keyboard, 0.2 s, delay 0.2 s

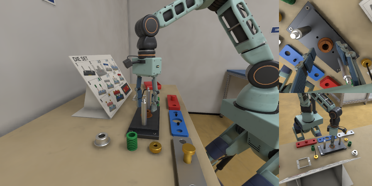R 25 197 471, 0 100 -1, -77 0 64, 60. Base. Camera 272, 0 30 95, 100 1 0

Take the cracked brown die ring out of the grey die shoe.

> f6 w1
